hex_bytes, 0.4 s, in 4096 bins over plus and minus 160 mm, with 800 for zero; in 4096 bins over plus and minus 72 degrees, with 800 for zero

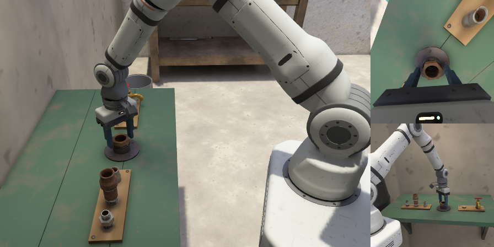R -191 601 759, -1 100 0, -72 0 -69, 62. Base. Camera 647, 0 58 81, 100 -1 0

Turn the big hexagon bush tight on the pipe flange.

8007FC80380380928270B800800800
